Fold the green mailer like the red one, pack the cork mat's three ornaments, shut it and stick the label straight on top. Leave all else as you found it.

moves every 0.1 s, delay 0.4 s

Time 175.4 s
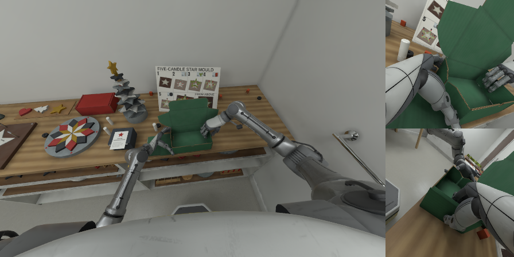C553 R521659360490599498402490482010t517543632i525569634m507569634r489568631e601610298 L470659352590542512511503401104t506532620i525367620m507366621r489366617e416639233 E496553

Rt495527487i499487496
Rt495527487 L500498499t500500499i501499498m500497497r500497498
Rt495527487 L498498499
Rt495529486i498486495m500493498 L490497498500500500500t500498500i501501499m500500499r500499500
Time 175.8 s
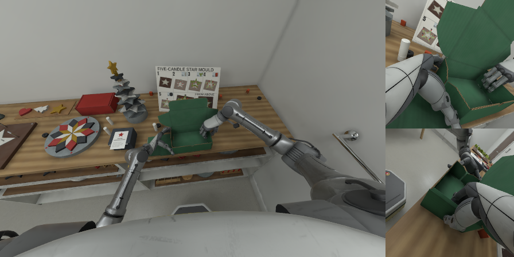C553 R521659360500600500402500481009t517543632i524568634m507568633r489567630e600609301 L470659352590542511511502401104t506532620i524367621m507366621r489366617e416639233 E496553

Rt495528487 L478494498499503500500t500498501i500501500
Rt494527487r500496499 L471491496498505502500t500499504i500503503m500503503r500504503
Rt494527487i499485494 L470487492498507505500t499497504i500500501m500501500r500504503
Rt494527487i499485495 L476484488499508509500t499489506i500505502m500503501r500505504
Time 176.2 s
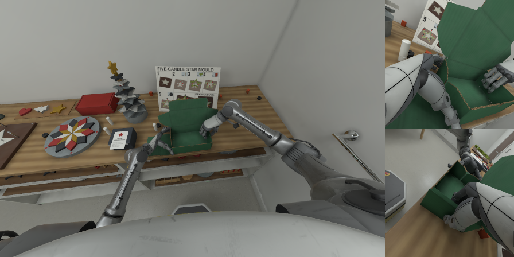C553 R521659360500600500402500481008t518544632i525568634m507568633r489567630e599609301 L469659352590542512512503401104t506532619i525365619m507364619r488364615e416639233 E496553

Rt494527487r500495498 L483482485500509512500t500500501i500502501m500502502r500503502
Rt494527487 L490482485501509514500t500498501i500504504m500505505r500505503
Rt493527487m499493497 L495482487501509515500t501497501i500506506m500508507r500507505
Rt493527487 L498482490502509515500t501491503i500510508m500510508r500509507
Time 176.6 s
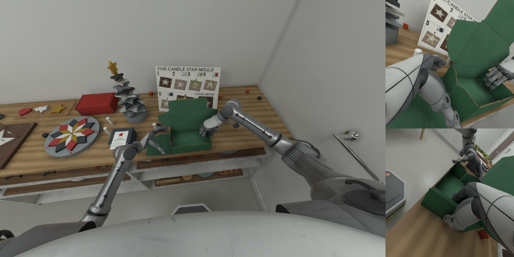C553 R521659360500600500402500481007t518545632i525568634m507568634r489566630e600609300 L457655349588547503504500400104t507528624i525367621m507367620r489368619e404636234 E496553

Rt493526487 L502483493502509514500i500511508m500511508r500510507
Rt493526487 L506484494503509513500i500511507m500511507r500511506
Rt493526487 L508484496503510513500t500497501i500511505m500511504r500511504
Rt493526488 L510485497504510514500t501495503i500512503m500511502r500511502e494494525
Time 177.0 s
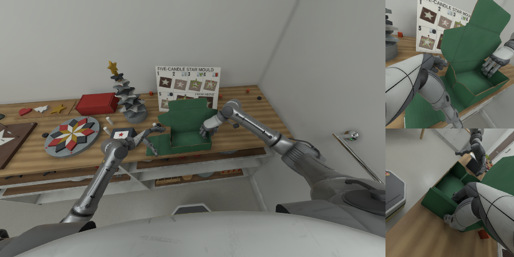C553 R521659360500600500402500481007t518545632i525568634m507568634r489566630e600609301 L453648343576565494491501400104t507523627i525374626m507374627r489374624e392631236 E496553

Rt493526488 L512485499504509514500i500511501m500511501r500510501
Rt493527488 L513485499504509514500t501495502i500509500m500510500r500510500
Rt493527487 L513485499504510513500t501494502i500509500m500510500r500510500
Rt493527487 L513486499504510513500t501492501i500505500m500505500r500505500
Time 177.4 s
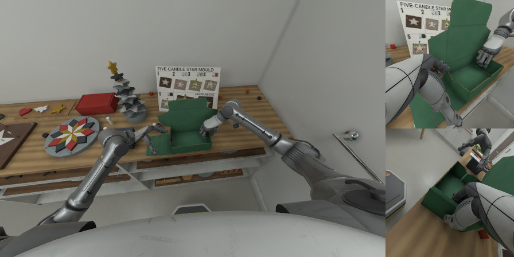C553 R521659360500600500402500481007t518545632i525568634m506567634r489566630e600609301 L454642341560579487477502403104t508516630i525388635m507388635r489388631e387627242 E496553

Rt492527487 L513486499504509514500t501490501i500505500m500505500r500505500
Rt492527487 L520488497504510513500t502489500i500504500m500505500r500504500
Rt492527487 L533494494506512511500t502490500
Rt492527487 L542499492507513510500t500493501i500505500
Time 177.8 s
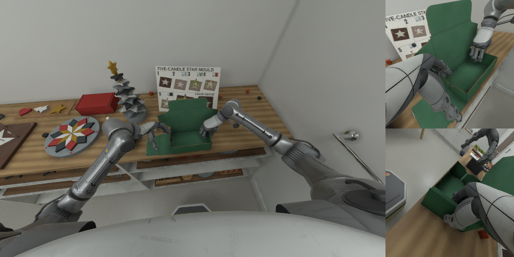C553 R521659360500600500402500481007t518545632i525568634m506568634r489566630e600609301 L459637341541590486463502407092t509509633i525401635m507401635r489401631e385625253 E496553

Rt492527487 L545500492507513510500t501479500i499513500m500507500
Rt492527487 L546500492507513509500t500498500i500499500m500500501
Rt492527487m500492498 L548502491507513509500t500502499i500496500m500499500
Rt492527487i498484495 L550503491506509508500
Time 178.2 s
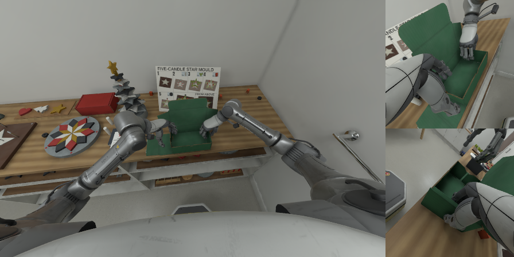C553 R521659360500600500402500481006t518545632i525568634m506567634r489566630e600609300 L469634339521597489449501414073t511495634i525406635m507406635r489406631e387622266 E496553

Rt492527486 L551504491505504506500
Rt492527487 L551507493503498504500
Rt493527487i498484494 L550509495501492502500
Rt493527487 L544511500501491500500e538501512
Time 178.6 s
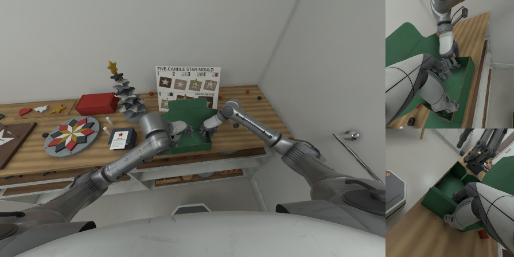C553 R521659360500600500402500481006t518545632i525568634m507567634r489566630e600609300 L488635336505600496433501425067t512490634i525407636m507407635r489406631e399623278 E496553

Rt493527487m499492497 L534513508501494500500e521494516
Rt492527487 L520512512
Rt492527487 L508506508
Rt492527487 L500501502
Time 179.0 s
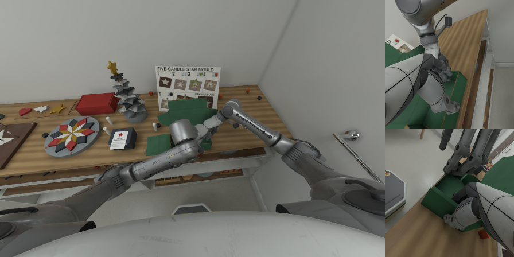C553 R521659360500600500402500481006t518545632i525568634m507567634r489566630e599609300 L507638334500600500436499423069t512492634i525407636m507407635r489406631e419626284 E496553

Rt492527487r500495498
Rt492527487 L498500500r499497500
Rt491521490i498488495m500494497r500496498 L497501500r499497500
Rt492516493i498491497m500495498r500497499 L493505499499501499500r499496500
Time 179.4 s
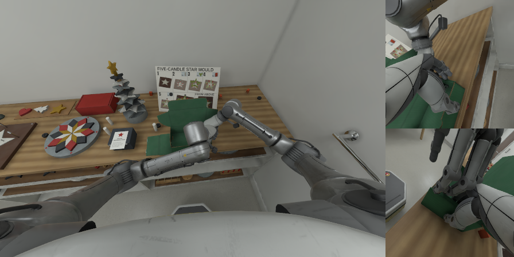C553 R521659360500600499402500481005t518546632i526567634m506567634r489566630e599609300 L518642338499600500440500420069t512492634i525407636m507407635r489408631e426625289 E496553

Rt493513495i499493498m500497499r500498499 L491509499499502499500
Rt493511496i499494498m500498499r500499500 L492512500
R499500499t494510497i500495499 L494514501
R498502499t494509497i499496499m500498500r500499500 L495516500
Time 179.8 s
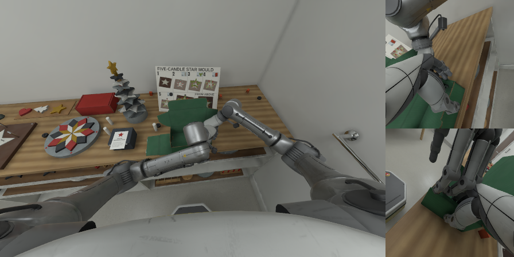C553 R521659360500600499402500481005t518546632i525567634m506567634r489566630e599609301 L517643338499600501440500420069t512492634i525407636m507407635r489407631e426625288 E496553

R496503498t495508497m500499500 L494518500
R495503498t495507497i500498499 L494517500m500498503r498501500
R495503499t495507498r500501501
Rt495508497 Lm500499505r498501500
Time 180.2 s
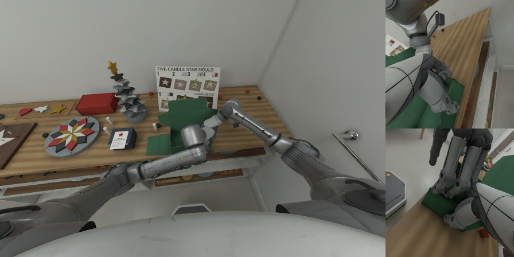C553 R521659360500600499402500481006t518545633i525568634m507567634r489566630e599609301 L516645338501600503438503421069t512492634i525407636m507407634r490404631e423626287 E496553

R496502499t495509497i500500501 Lr498500500
Rt496509497i500501501 Lm499498506
R497502499501501500500t495508497
Rt496509497 L494515500m499497506r498498500
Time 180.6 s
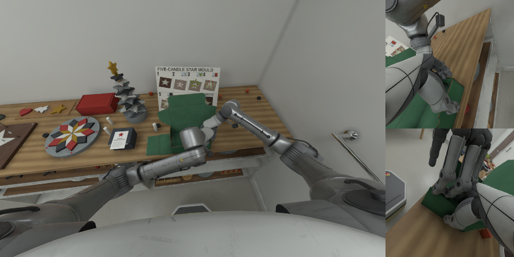C553 R520661361500600499402500482007t517543634i525566633m507566634r489566630e598610302 L516646339502600505438506421069t512492634i525407635m507407632r489406631e422627286 E496553

Rt496509497 L494516500m500496507r499497500
R497502498501499501500t496509497i500499500 Lm500495507
Rt496509497i499498499
Rt496509497 Lm499494506
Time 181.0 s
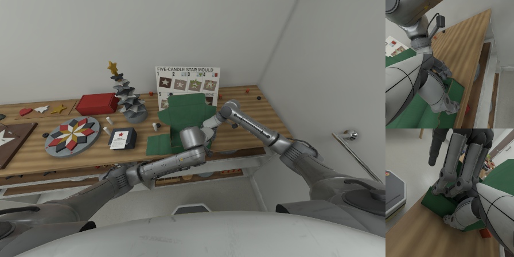C553 R520661361501600499402501483007t517543633i525567635m507566634r489567631e598610302 L516646339503600505438506422068t512492634i525407635m506408633r488407631e422627286 E496553

Rt496509497 Lr499496499
Rt496509497
Rt496509497 Lm499493505
Rt496509497
Rt496509497i500499500 Lm500492505r499495500
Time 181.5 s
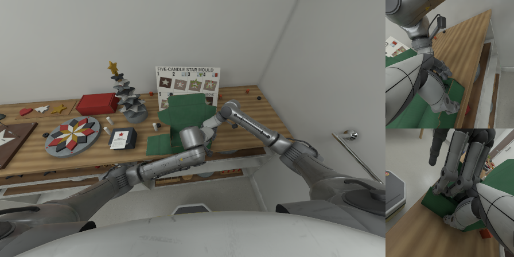C553 R520661361500600499402500482007t517543634i524566634m507566634r489567631e598610302 L516646339503600506438506422068t512492634i525407636m506409634r488407631e422627286 E496553

R497501499501500502500t496517494i500495499m500498499r500498500 L495516500
R498500499501500504500t498528487i499488496m500494498r500497499 L495512500
R498499499500500506500t499534483i498486495m499493497r500496499 L496507500m499492505
R498498499500499508500t499533483i498486494m499493497r500496499 L496503500m500491504
R498498498500499507500t499532483 L497502500
R499498498500500505500t498532483 Lm500490502r499500500
Rt498532484r500495498
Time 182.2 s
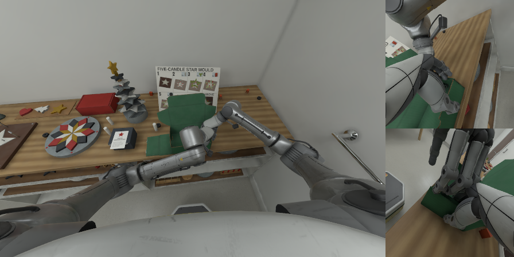C553 R520661361497600499402497483004t518545633i525565634m507565634r489565631e598610301 L516645339502600505438505421068t512492634i525407636m506409636r489404631e422626286 E496553

R498498498t498531484m500492497 Lm500490501r498501500
R497498498502500499500t498532484 Lm500490500r498502500
R497499498502500496500t497532484 L496504501
R497499498502500495500t497532484i498486495 L496506501
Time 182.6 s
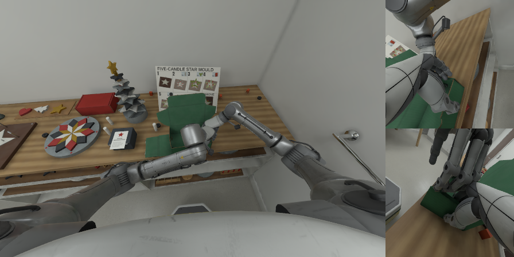C553 R520661360490599497402490482004t518545633i525565634m506565634r489565631e599611299 L516644338501600502438502421069t512492634i525407636m506408638r489403631e423626287 E496553

R497499498502500494500t497531484 L496508501m501493500r498500500
R497500498502500494500t497531483 L496511500m501494500
R497501498502500493500t496531483 L496513500m501495500r499498500
R497501498502500493500t496531483m500492496 L496516501
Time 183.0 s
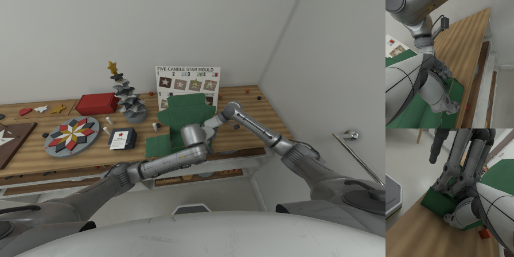C553 R520661360494600498402494482003t518546633i525565634m506565634r489565631e599610299 L516645338501600502438502421071t512492634i525407635m506404637r488406631e424626287 E496553

R497502498502500494500t496531483 L496517501m500497501r500497500
R498502498502500496500t496531484 L496518500m500497502r501496500
R498502498t495531484r500496499 Lm500498503
Rt495531484 Lm500498505r501496500
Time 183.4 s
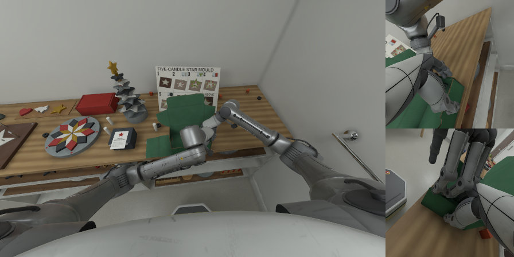C553 R520661361504600500402504482004t518546633i524565634m506565634r489565631e598609302 L516646338502600504439504421071t512492634i525407636m507403634r487408631e423626286 E496553

Rt495531484 Lm500499505
Rt495531484r500495498 Lm500499506
R499502498500500500500t494530484
Rt494530484 Lm500499506
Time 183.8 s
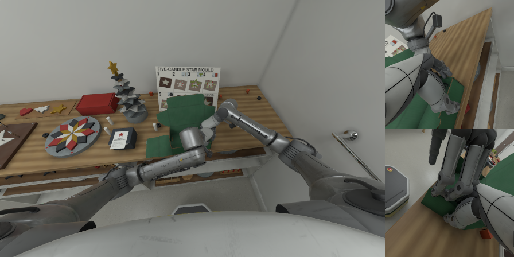C553 R520661361508600501402508482004t518545633i524565634m507565634r489565631e597609304 L516647339503600506439506421071t512492634i525407636m507403632r488406632e422627285 E496553

R499502498501501500500t494530484
Rt494530484
Rt493530484 Lm500498505r499498499
Rt493530484
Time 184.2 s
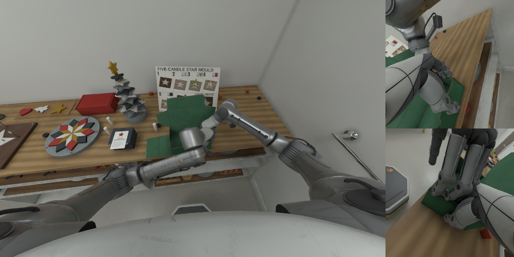C553 R520661361507600501402507481004t518545633i524565634m507565634r489565631e597609304 L516647339503600506439506421070t512492634i525407636m507405634r489405632e422627285 E496553

R499502498500500502500t493530484 L496510499493498503500m500499505
R500501498499500506500t493530484 L498497499493496503500m500499505
R500500498500500507500t493530485i499486495 L492487496494496503500e503495509
Rt492530485 L476482489496496502500e488496503
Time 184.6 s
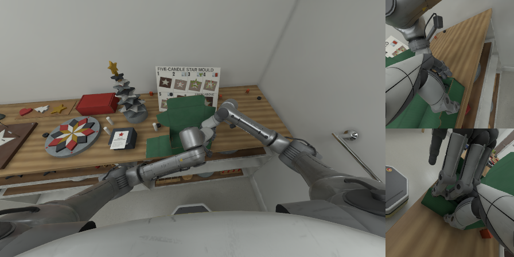C553 R520661361507600501402507482004t518545633i524565634m507566634r489565631e597609303 L516646339503600506439506421070t512492634i525407635m506405635r489406631e422627285 E496553

Rt492529485 L461480485497500501500m500502498
Rt492529485m499491496 L452483489498506500500m500502496r499501500
R499500498500500500500t492529485 L449488495499511500500r500502501
Rt492529485 L448492501500513500500
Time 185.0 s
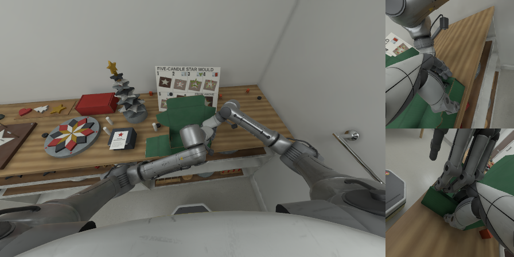C553 R519661360500600500402500482004t518546633i525566634m507566634r489565631e598610301 L514642337500600502442502419070t512492634i525407635m506404640r489404631e423626285 E496553

Rt492529485 L449495504501512499500r501501500
Rt492529485 L449498506501511497500
Rt492529485 L449501508502510496500
Rt492529485 L450502510503510496500
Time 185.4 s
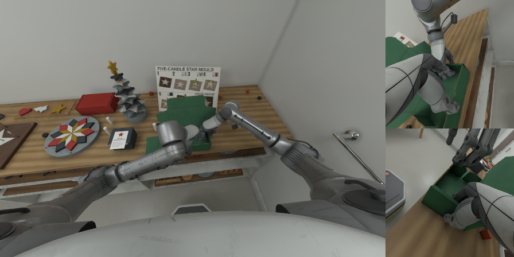C553 R520661360500600500402500482004t518546633i526566635m506566634r489565631e599610300 L495636334501600501434501425069t512492634i525407635m506406636r488405631e407623283 E496553

Rt492529485 L451504510503509496500
Rt492529485 L451505511503509496500
Rt492529485 L451505511503509496500
Rt492529485 L451505512503509496500
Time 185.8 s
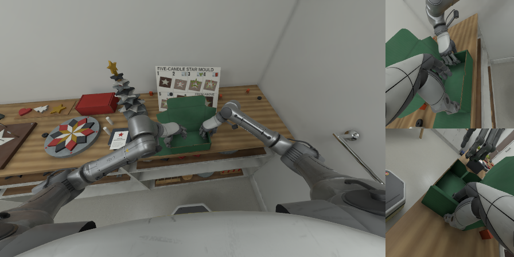C553 R520661360500600500402500482004t518546633i526566635m506566634r489565631e599610300 L476636336504600503424505436069t512492634i525407635m506406636r489406631e383614276 E496553

Rt492529485 L452505512503508495500
Rt492529485 L452505511502508495500
Rt492529485 L461503509502507497500
Rt492529485i497485494 L480501505
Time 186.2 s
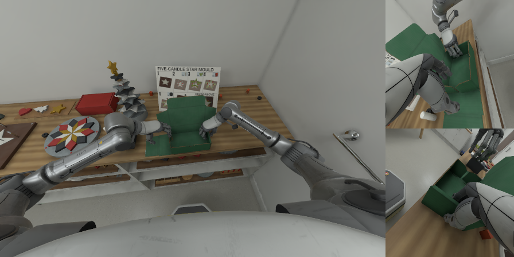C553 R520661360500600500402500482004t518546633i526566635m506566634r489565631e599610300 L453638342512599507415514449069t512492634i525407635m506406636r489406631e364600267 E496553

Rt492529485 L496500500500501500500
Rt492529485
Rt492529486
Rt492529486
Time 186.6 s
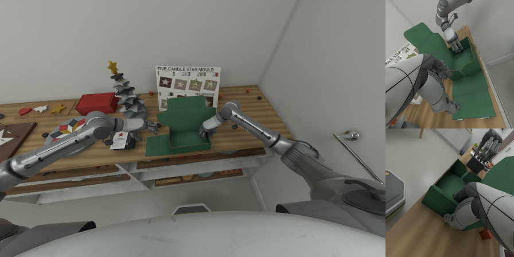C553 R520661360500600500402500482004t518546633i526566635m506566634r489565631e599610300 L437640347519598509411521458069t512492634i525407635m506406636r489406631e354585263 E496553

Rt492529486 L501500499
Rt492529485 L502500499
Rt492529485 L503500499
Rt492529485
Rt492529486m500490496
Rt492528485
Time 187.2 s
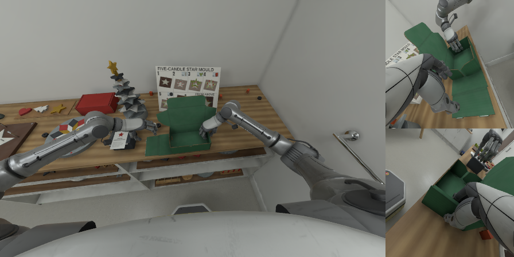C553 R520661360500600500402500482004t518546633i524566635m506566634r489565631e599610300 L435640347519598509411521459069t512492634i525407635m506406636r489406631e353584263 E496553

Rt492529485 Le502504500
Rt492529485 Le507516496
R500500499t492528485 Le513529491
Rt492528485 Le518536490
Rt492528485 Le522539490
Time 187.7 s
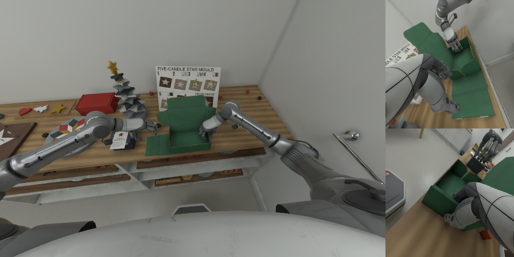C553 R520661360500600500402500482004t518546633i524566635m506566634r489565631e599610300 L436640347519598509411521459069t512492634i525407635m506406636r489406631e353585264 E496553

Rt492529486 Le524538492
Rt492529486 Le519527495
Rt492529486
Rt492529485
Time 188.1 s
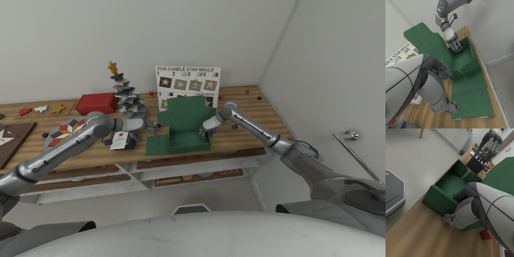C553 R520661360500600500402500482004t518546633i524566635m506565634r489565631e599610300 L436640347519598509411521459069t512492634i525407635m506406636r489406631e358595260 E496553

Rt492529485 L500499499
Rt492529485
Rt492529485i499485494
Rt492529485 Lt500501500i500498500m500503499r500501500
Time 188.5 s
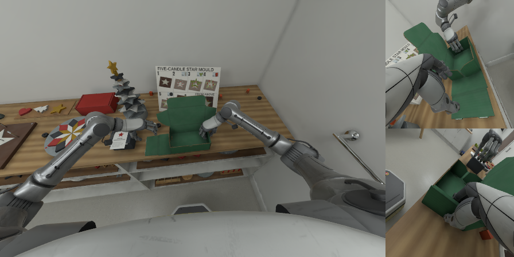C553 R520661360500600500402500482004t518546633i524566634m506565634r489565631e599610300 L436640347519598509411521459069t512492634i525407635m506406636r489406631e365606257 E496553

Rt492529485m500490495 Lt499506501i497492501m499521491r499514498
Rt492529485 Lt498513501i494486500m499539472r499538482
Rt492529485i498486494 Lt497515500i493486499m500540456r500548456
Rt492529485m499491495 Lt499511498i495490498m501523457r501533449
Rt492529485
Rt492528485 Lr501502486
